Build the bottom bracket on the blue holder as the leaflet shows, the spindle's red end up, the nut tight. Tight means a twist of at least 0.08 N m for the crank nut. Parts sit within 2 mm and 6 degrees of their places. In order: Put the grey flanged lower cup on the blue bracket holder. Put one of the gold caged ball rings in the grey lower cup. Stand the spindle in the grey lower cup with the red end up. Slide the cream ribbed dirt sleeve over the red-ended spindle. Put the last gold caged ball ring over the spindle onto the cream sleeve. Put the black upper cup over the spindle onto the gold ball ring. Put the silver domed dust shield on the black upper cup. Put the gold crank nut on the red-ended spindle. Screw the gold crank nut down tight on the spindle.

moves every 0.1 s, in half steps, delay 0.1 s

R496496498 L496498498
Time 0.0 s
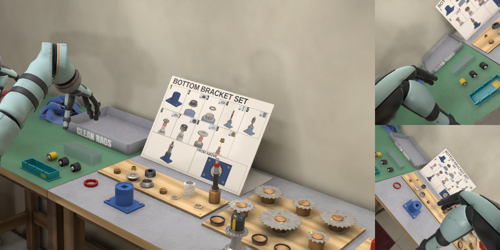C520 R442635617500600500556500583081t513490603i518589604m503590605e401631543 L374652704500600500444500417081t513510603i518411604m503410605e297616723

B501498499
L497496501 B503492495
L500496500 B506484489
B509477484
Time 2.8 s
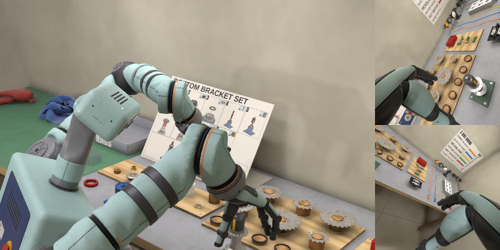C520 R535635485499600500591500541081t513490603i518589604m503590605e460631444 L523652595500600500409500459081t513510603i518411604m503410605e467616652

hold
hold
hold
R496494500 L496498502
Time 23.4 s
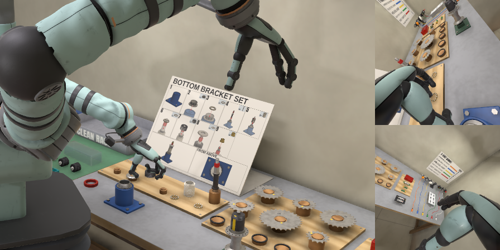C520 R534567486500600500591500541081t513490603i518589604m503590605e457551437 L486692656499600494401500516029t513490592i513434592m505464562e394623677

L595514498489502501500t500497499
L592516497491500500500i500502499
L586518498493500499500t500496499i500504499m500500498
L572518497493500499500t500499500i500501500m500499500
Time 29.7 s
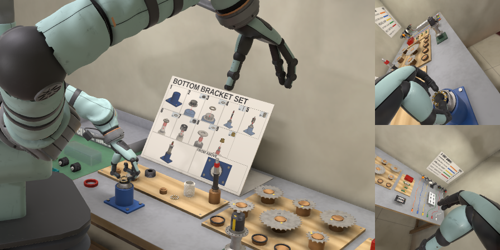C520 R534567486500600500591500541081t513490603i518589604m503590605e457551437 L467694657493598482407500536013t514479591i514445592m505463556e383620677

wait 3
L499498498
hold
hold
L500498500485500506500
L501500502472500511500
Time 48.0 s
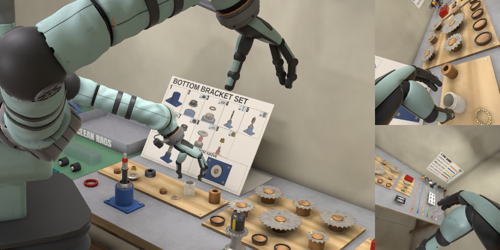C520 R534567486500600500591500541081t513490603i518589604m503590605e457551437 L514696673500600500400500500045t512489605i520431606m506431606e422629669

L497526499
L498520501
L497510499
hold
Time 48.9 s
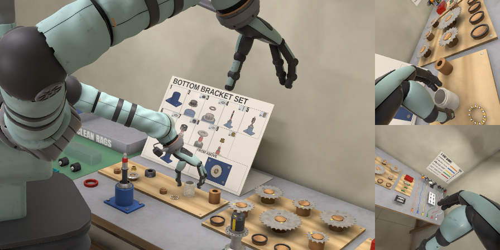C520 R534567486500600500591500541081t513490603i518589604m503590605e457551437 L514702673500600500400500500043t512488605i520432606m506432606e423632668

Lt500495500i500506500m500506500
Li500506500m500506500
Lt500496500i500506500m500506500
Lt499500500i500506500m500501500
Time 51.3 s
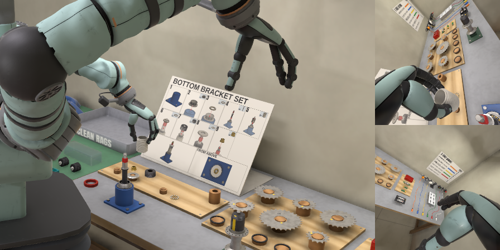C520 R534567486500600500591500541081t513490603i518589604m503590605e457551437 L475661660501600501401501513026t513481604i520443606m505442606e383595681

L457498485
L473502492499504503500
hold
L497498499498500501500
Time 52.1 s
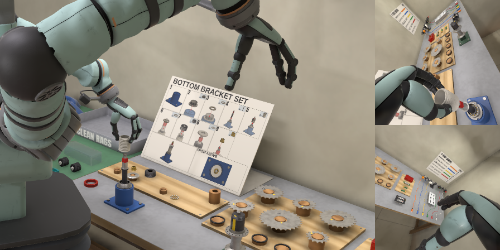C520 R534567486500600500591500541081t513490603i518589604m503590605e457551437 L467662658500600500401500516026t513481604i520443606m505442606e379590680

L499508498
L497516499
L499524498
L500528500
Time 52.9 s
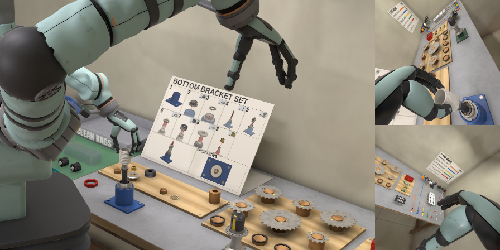C520 R534567486500600500591500541081t513490603i518589604m503590605e457551437 L467673657501600499401501516026t513481604i520443606m505442606e380600681

L499538498
L497536499
L497530499
L500524500
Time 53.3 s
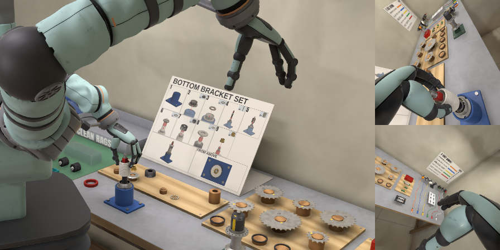C520 R534567486500600500591500541081t513490603i518589604m503590605e457551437 L467681657501600499401501516026t513481604i520443606m505442606e380606680

L500518500
L498512501
L499506498
hold
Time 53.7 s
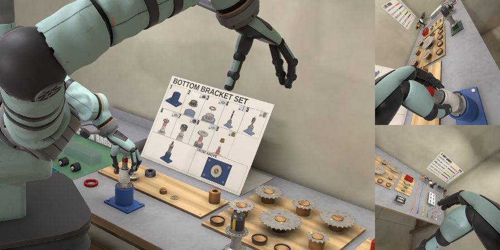C520 R534567486500600500591500541081t513490603i518589604m503590605e457551437 L467686657501600499401501516026t513481604i520443606m505442606e381610679

hold
Lt500491499i500505499m500504499
Lt500497500i500502500m500501500
Lt500501500i500499500m500499500
Lt500501500i500498500m500499500
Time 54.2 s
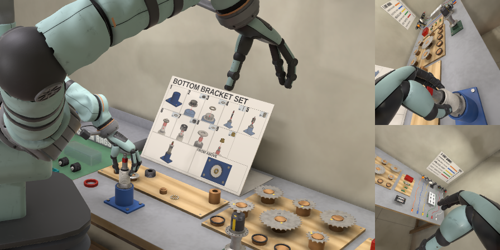C520 R534567486500600500591500541081t513490603i518589604m503590605e457551437 L467687657501600499401501516027t513482605i520443606m505442606e381610679

Lt500502500i500498500m500498500
Lt500502500i500497500m500498500
Lt500505500i499493500m500493500
hold
Lt500502500
Li500499499m500499499
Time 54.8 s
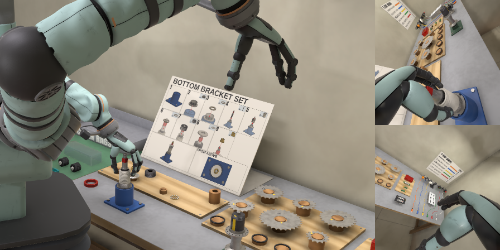C520 R534567486500600500591500541081t513490603i518589604m503590605e457551437 L467687657501600499401501516040t512487605i519435606m505435606e381610679

L500494500
L498484501
L497470499
L499458498
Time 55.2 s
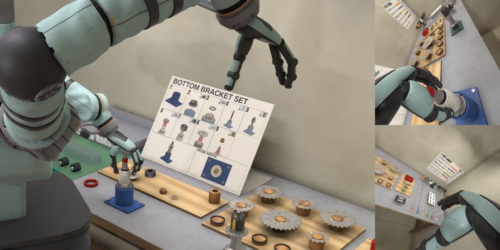C520 R534567486500600500591500541081t513490603i518589604m503590605e457551437 L467685658501600499401501516040t512487605i519434605m505434605e381609680

L500450500
L499446498
L499444498
L500450500
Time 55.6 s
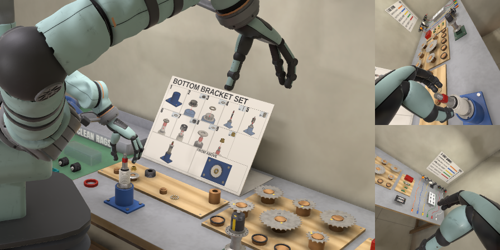C520 R534567486500600500591500541081t513490603i518589604m503590605e457551437 L467674657501600499401501516040t512487605i519434605m505434605e380599681

L500462500
L499478498
L497492499
hold
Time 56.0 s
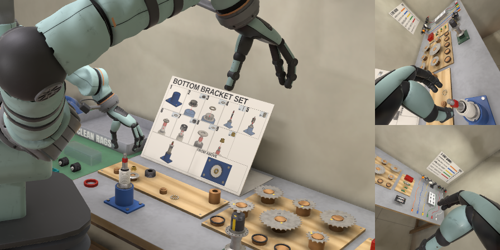C520 R534567486500600500591500541081t513490603i518589604m503590605e457551437 L467667657501600499401501516040t512487605i519434605m505434605e379595681

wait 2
Lt500502500i500496501m500504499
Lt500509501i498489502m499514491
Lt500517500i495482500m499525476
Lt500520499i495482498m500523463
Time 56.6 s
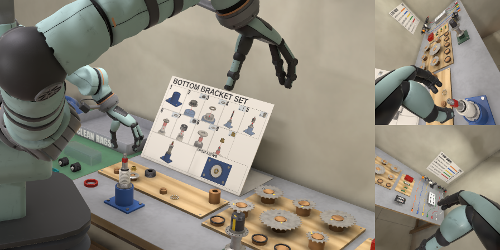C520 R534567486500600500591500541081t513490603i518589604m503590605e457551437 L467667657501600499401501516045t512493605i518426607m505445599e379595681

Li495488497m501513469
Lm501504486
Lt501503499m500501494
Lm500500497
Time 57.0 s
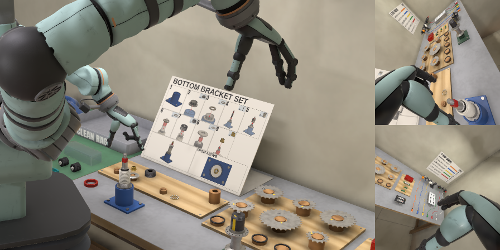C520 R534567486500600500591500541081t513490603i518589604m503590605e457551437 L467667657501600499401501516059t512509604i513411604m505463565e379595681

L503496501t500494501i500503501
L518496504497496499500t500490499i500508501
L537496509497494499500t500487494i500511497
L554498516496492500500t500487488i500512491
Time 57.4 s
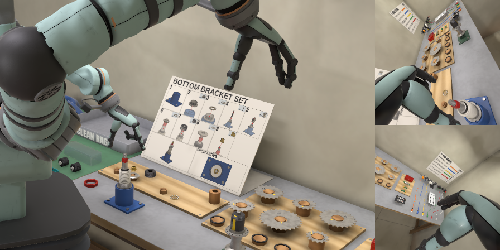C520 R534567486500600500591500541081t513490603i518589604m503590605e457551437 L469667658501600498401502515053t513504604i513415605m505463563e380596681

L568502520493488499500t500490488i500512487
L581512524493484499500t500490492i500510490
L589524524493484499500t500497496i500505495
L581546522493484499500t500497499i500502499
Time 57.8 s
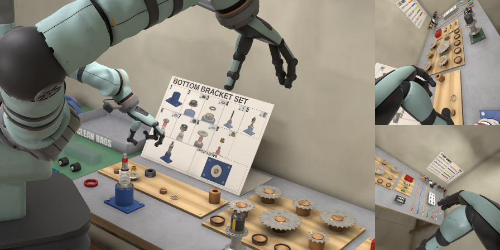C520 R534567486500600500591500541081t513490603i518589604m503590605e457551437 L484669662501600493400502506029t513489592i513432593m505463563e391606682

L568564520493482499500i500501500
L549578514493482499500t500496499i500504499m500500499
L533584509493482499500t500499500i500501500m500501500
L517578506495486498500t500498499i500503499m500500499
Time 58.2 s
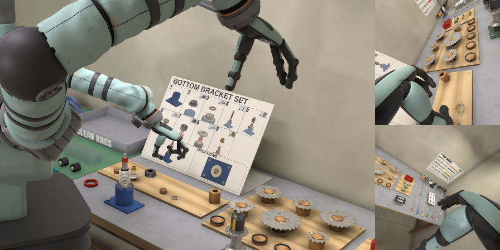C520 R535567486500600500591500541081t513490603i518589604m503590605e457551437 L501685666501599485400500492023t513485590i513436591m505463562e407623676

L509566504496488497500t500501500i500500501m500500501
L505550502497490499500t501500500i500502500m500499500
L504536503497492499500i500499500m500500501
L501518502
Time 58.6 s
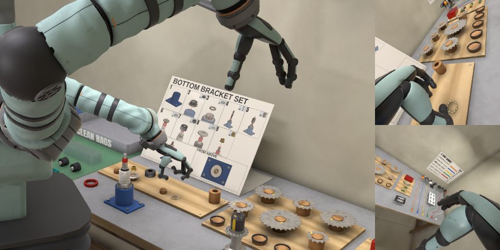C520 R534567486500600500591500541081t513490603i518589604m503590605e457551437 L504699666503598481401500484023t514485590i513437592m505463562e411631672

hold
L497498499
Lt499501500
L497500499
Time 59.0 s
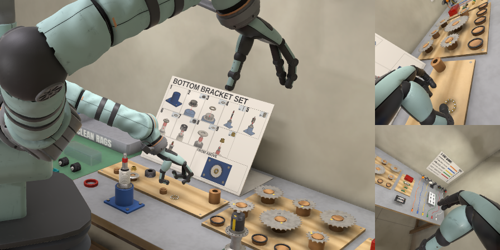C520 R534567486500600500591500541081t513490603i518589604m503590605e457551437 L504701666503598481402500482023t514485590i513436591m505463563e411631672

L497514499
L498530501
L498538501
L497540499
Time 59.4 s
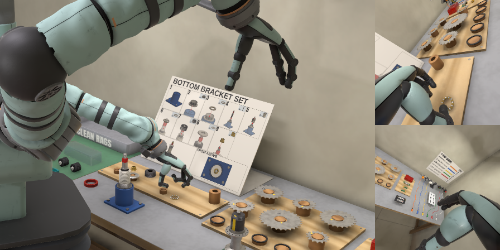C520 R534567486500600500591500541081t513490603i518589604m503590605e457551437 L504706666503598481402500483024t513486590i513436591m505463563e412634670

L497532499
L497520499
L498508501
hold
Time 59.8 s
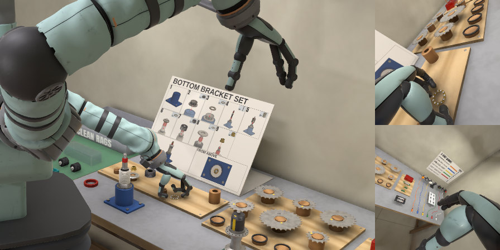C520 R534567486500600500591500541081t513490603i518589604m503590605e457551437 L504712666503598481402500482024t513486590i513436591m505463563e414637668

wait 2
Lt500498500i500502500
Lt501496500i501505500
hold
Lt501497500i501505500
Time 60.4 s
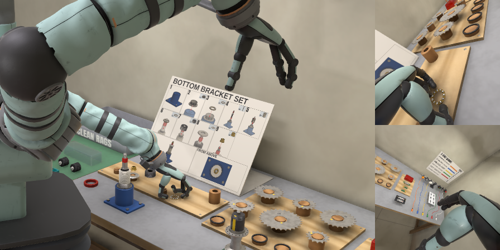C520 R535567486500600500591500541081t513490603i518589604m503590605e457551437 L504712666503598481402500482020t513484590i514439591m505463563e414637668

L497498499i500504500
Lt500498501i500504501
Lt500497501i500504501
Lt500496500i500505500
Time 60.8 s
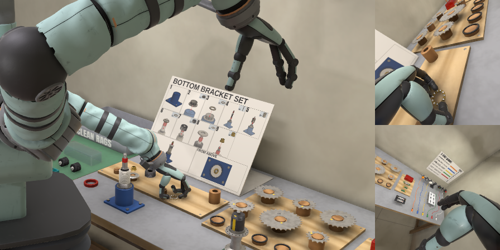C520 R534567486500600500591500541081t513490603i518589604m503590605e457551437 L504712666503598481402500482015t514481590i514444592m505463563e414637668

Lt500500499i500501500
Lt500498499i501503498m500500498
Lt500497499m500500497
L498492501t500496499i500504498
L498484501m500500497
L499478498
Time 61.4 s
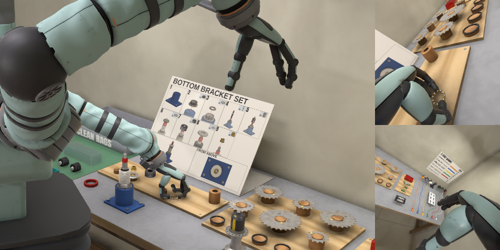C520 R534567486500600500591500541081t513490603i518589604m503590605e457551437 L503712667503598481402500482013t514479590i515444591m505463560e414637668

L499474498i501505499m500500497
L497468499
L497462499
L497452499m500500498
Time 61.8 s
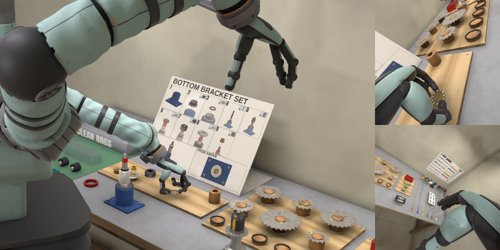C520 R534567486500600500591500541081t513490603i518589604m503590605e457551437 L503706666503598481402500482012t514479591i515444592m505463557e411633670

L496442500500502500500
L493434499500506500500
L491428496498510501500
L488424495498512501500
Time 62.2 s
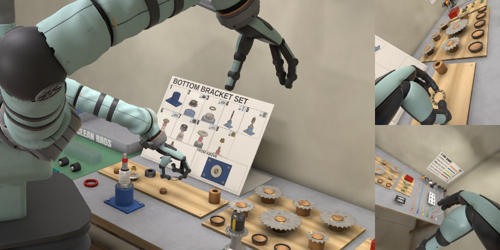C520 R534567486500600500591500541081t513490603i518589604m503590605e457551437 L503695666503598482401500484012t514479591i515444592m505463555e409628674

L484424495500514500500
L476426493500514500500
L467430491498514501500
L454442487498514501500
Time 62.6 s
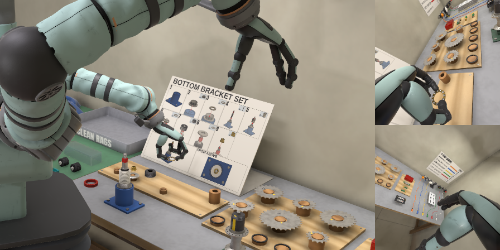C520 R535567486500600500591500541081t513490603i518589604m503590605e457551437 L498677665501598482400500495012t514479591i515444592m505463555e403616680

L443456483498514501500
L435472481497512499500
L428488480498512501500
L429498479498514501500
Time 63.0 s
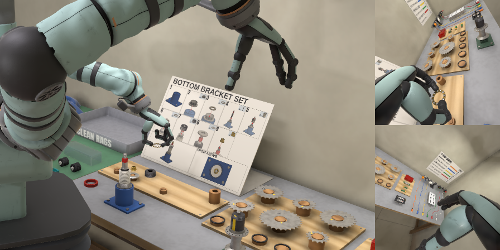C520 R534567486500600500591500541081t513490603i518589604m503590605e457551437 L487669662500598481400500504012t514478591i515444592m505463555e394609681

L433502482498512501500
L441506484498510501500
L453510485500510500500
L464510488
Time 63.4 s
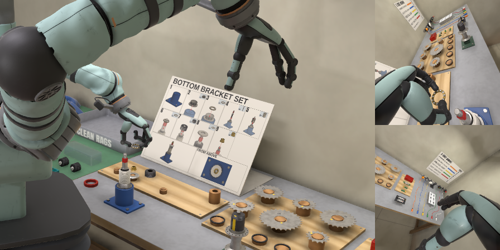C520 R534567486500600500591500541081t513490603i518589604m503590605e457551437 L472670658498598481401500513012t514478591i515444592m505463555e382601681

L473506492498504501500
L486502496498504501500
hold
hold
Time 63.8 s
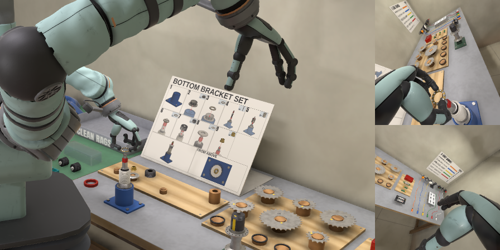C520 R534567486500600500591500541081t513490603i518589604m503590605e457551437 L467672657497598481401500516012t514478591i515444592m505463555e380600680

hold
L497500499496500500500
L497502499493500499500
L500508500496500500500
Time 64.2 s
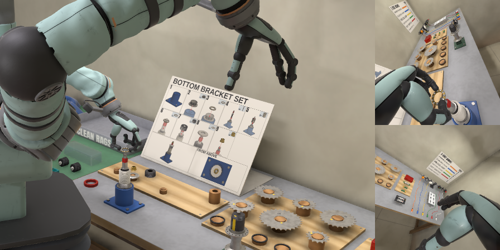C520 R534567486500600500591500541081t513490603i518589604m503590605e457551437 L467672657497598479401500516012t514478591i515444592m505463555e380601680

L500516500
L499520498
L497522499
L497522499
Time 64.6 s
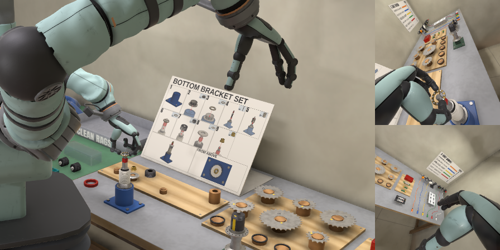C520 R534567486500600500591500541081t513490603i518589604m503590605e457551437 L467676657497597478401500517012t514478591i515444592m505463555e380603680

L499522498
L500522500
L500522500
L497518499
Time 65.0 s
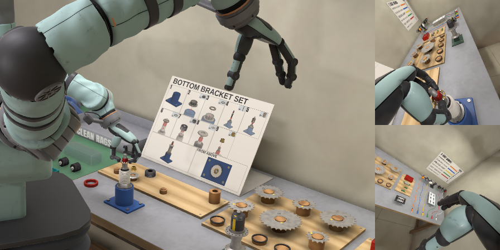C520 R534567486500600500591500541081t513490603i518589604m503590605e457551437 L467681657497597478401500516012t514478591i515444592m505463555e381608680

L497514499t500499500m500499499
Li501504498m500499500
Lm500500501
Li500504498
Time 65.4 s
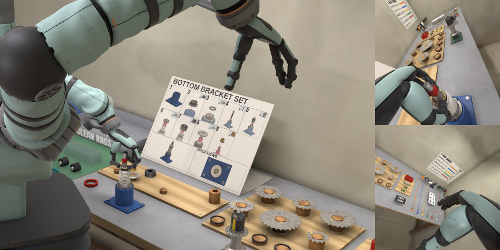C520 R534567486500600500591500541081t513490603i518589604m503590605e457551437 L467685657497597478401500516013t515479591i515445592m505462554e381610679

L500498500
Lt500499499i500503499
Li501501500
Lt500501500i501499500
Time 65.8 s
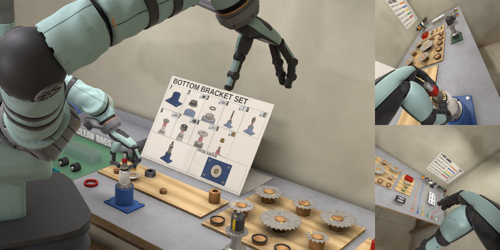C520 R534567486500600500591500541081t513490603i518589604m503590605e457551437 L467685657497597478401500516013t515479591i514445592m505463555e381610679

Li500499500
Lt500503500i500498500
Lt499503500i499497500
Lt499505500i499494500m500500501
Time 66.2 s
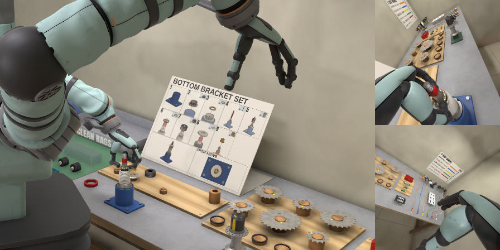C520 R534567486500600500591500541081t513490603i518589604m503590605e457551437 L467685657497597478401500516016t515481591i515443592m505463555e381610679

Lt499502500i499496500m500500504
Lm500500505
Lt500499499m500500505
L497494499
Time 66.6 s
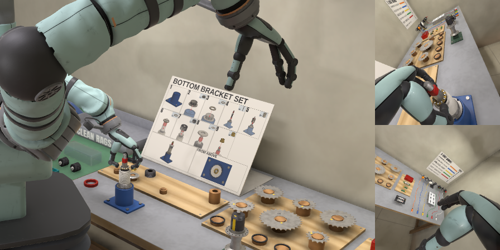C520 R534567486500600500591500541081t513490603i518589604m503590605e457551437 L467685657497597478401500516021t514484591i514438592m505463560e381610679

L497480499
L499462498
L499444498
L499434498
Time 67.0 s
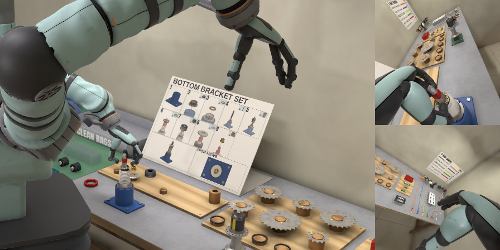C520 R534567486500600500591500541081t513490603i518589604m503590605e457551437 L467679657497597478401500516020t514483590i514438592m505463562e380605680

L500438500
L500450500m500500501
L499470498i500500499
hold
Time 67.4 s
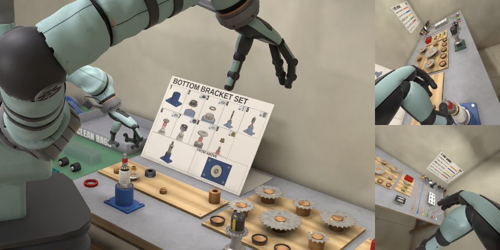C520 R534567486500600500591500541081t513490603i518589604m503590605e457551437 L467668657497598478401500516020t514483590i514438592m505463562e379598680

hold
hold
Lt500501501i500499502
Lt500504507i500493509m500500510
Lt501514513i501483513m499490527
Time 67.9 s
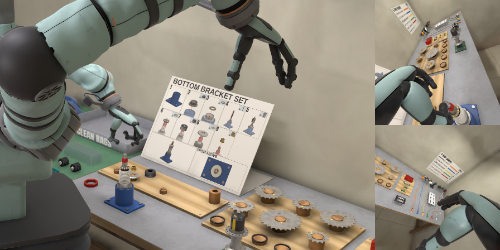C520 R534567486500600500591500541081t513490603i518589604m503590605e457551437 L467667657497597478401500516021t514484591i514437593m505463563e379597680

Lt500522512i503478510m499465539
Lt500522505i506482503m500454531
Lt498513500i505492500m501459514
Lt498506499i503497500m501477502
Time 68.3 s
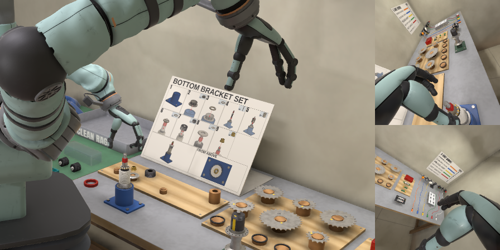C520 R534567486500600500591500541081t513490603i518589604m503590605e457551437 L467667657497597478401500516075t514507604i518413605m504426605e379597680

Lm501490499
Lt500501500
hold
L501500511t500495501i501505501m500506500
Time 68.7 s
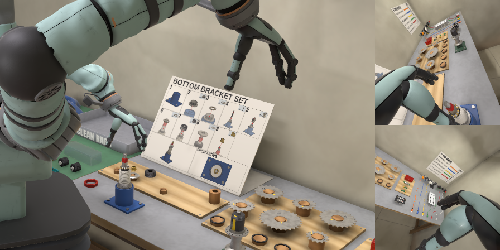C520 R534567486500600500591500541081t513490603i518589604m503590605e457551437 L467667657497597478401500516081t512510603i519412605m505411605e379597680

L507506526502500499500t500489501i501510500m500512500
L511514542506500499500t500487501i500510500m500512500
L517522557509500500500i500507499m500512500
L522528570509500500500t500493499i500508499m500505500
